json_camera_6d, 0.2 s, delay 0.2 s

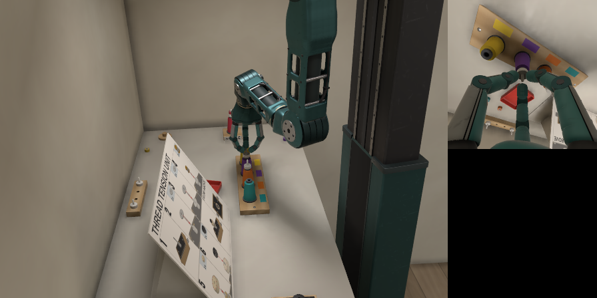R 70 -7 1476, 2 89 46, 4 46 -89, 14, tips 0 -15 153, 13 8 153, -13 8 153. Base. Camera 822, -6 -88 -48
{"arm": {"position": [0.070, -0.007, 1.476], "rotation": [0.999, -0.036, 0.021, 0.035, 0.457, -0.889], "gripper": 0.014, "thumb": [0.000, -0.015, 0.153], "index": [0.013, 0.008, 0.153], "middle": [-0.013, 0.008, 0.153]}, "base": [0.000, 0.000, 0.000]}

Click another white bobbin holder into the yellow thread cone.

{"arm": {"position": [0.028, -0.011, 1.455], "rotation": [0.999, -0.041, 0.034, 0.049, 0.449, -0.892], "gripper": 0.015, "thumb": [0.000, -0.015, 0.153], "index": [0.014, 0.008, 0.153], "middle": [-0.014, 0.008, 0.152]}, "base": [0.000, 0.000, 0.000]}
